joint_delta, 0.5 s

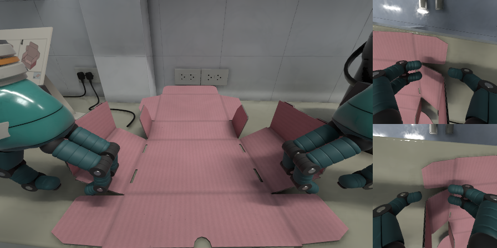R joints 63 71 -62 134 76 -79 -14, 338 -191 44, 11 11 -99, -2 99 11, 46, tips 0 -32 130, 12 31 131, -12 31 131. L joints 68 64 -67 133 73 -81 -6, 337 154 42, 12 -10 -99, 0 99 -10, 46, tips 0 32 129, 12 -31 131, -12 -31 131. Torso joints 487. Base. Head 0 27. Camera 200 0 213, 89 0 -46, 0 -100 0

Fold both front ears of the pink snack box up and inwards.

R459494455509420536512501i500500500m500500500 L449486465515415521529501t500499500i500500500m500500500 T499 B500500500
